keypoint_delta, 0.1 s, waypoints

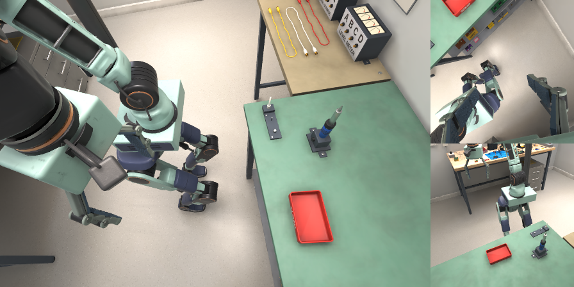R -184 344 112, -1 100 0, -33 -1 -94, 109. Base. Camera 696, -9 88 46, 99 11 0

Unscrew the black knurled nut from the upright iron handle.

R541503520508500460490500541 B500500500
